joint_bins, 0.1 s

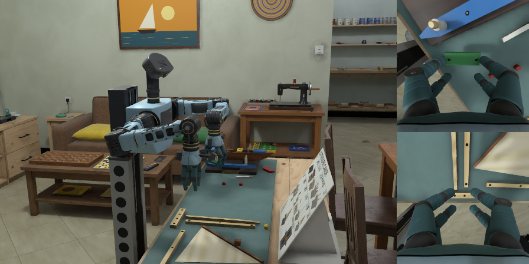R joints 108 95 -92 93 90 -106 88, 370 -550 158, 0 0 -100, 1 -100 0, 26, tips 19 -21 131, 19 21 131, -19 21 131, -19 -21 131. L joints 92 13 -90 106 -88 90 69, 362 -37 88, 0 -1 -100, 92 -39 0, 58, tips 19 37 131, 19 -38 131, -19 -31 131, -19 31 131. Torso joints 609. Base. Camera 702 -1929 687, -21 95 -23, 98 21 -2

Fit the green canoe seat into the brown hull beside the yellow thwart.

128 128 128 128 128 128 128 59 128 128 128 128 128 128 128 128 128 128 128 128 131 139 135 134 134 135 99 99 128 128 128 128 128 128 128 128 128 128 128 128 128 128 128 128
